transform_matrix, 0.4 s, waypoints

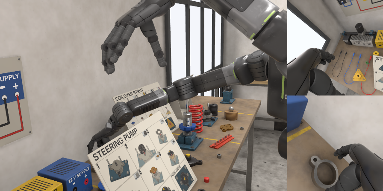R 603 -512 49, 0 0 -100, 78 -63 0, 91, tips 15 -6 125, 24 100 126, 7 100 126, -10 40 66, -22 39 60. L 614 48 501, 0 0 -100, -100 0 0, 96, tips 15 12 123, 21 -106 124, 4 -106 125, -13 -107 122, -28 -104 102. Base. Camera 796 580 567, -33 -91 -23, -93 35 -5
right matrix: 0.630 0.777 -0.002 0.603 0.777 -0.630 0.000 -0.512 -0.001 -0.002 -1.000 0.049; gripper: 0.091; thumb: 0.015 -0.006 0.125; index: 0.024 0.100 0.126; middle: 0.007 0.100 0.126; ring: -0.010 0.040 0.066; little: -0.022 0.039 0.060
left matrix: 0.002 -1.000 -0.001 0.614 -1.000 -0.002 0.002 0.048 -0.002 0.001 -1.000 0.501; gripper: 0.096; thumb: 0.015 0.012 0.123; index: 0.021 -0.106 0.124; middle: 0.004 -0.106 0.125; ring: -0.013 -0.107 0.122; little: -0.028 -0.104 0.102
base: 0.000 0.000 0.000

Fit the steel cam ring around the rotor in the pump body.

right matrix: 0.629 0.777 -0.002 0.604 0.777 -0.629 -0.001 -0.509 -0.002 -0.001 -1.000 0.018; index: 0.024 0.100 0.125; middle: 0.006 0.100 0.126
left matrix: 0.002 -1.000 0.000 0.614 -1.000 -0.002 0.002 0.048 -0.002 0.000 -1.000 0.501
